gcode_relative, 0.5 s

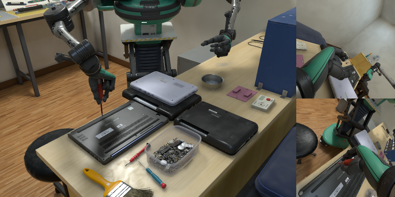R 529 -230 90, 16 -1 -99, -89 44 -15, 10, tips 16 33 124, 24 58 126, 6 56 125, -10 43 56, -22 42 51. L 363 211 207, 37 -93 -2, -93 -36 -3, 42, tips 15 -18 124, 23 -75 126, 6 -75 125, -10 -40 66, -21 -39 60. Base. Camera 1373 -137 584, -85 8 -51, 11 99 -2

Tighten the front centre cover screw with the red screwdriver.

T1 G91 G1 X0.3 Y1.6 Z-1.1 A0.0 B0.0 C-0.3 S0.6
T2 G91 G1 X0.0 Y0.0 Z0.0 A0.0 B0.0 C0.0 S42.0
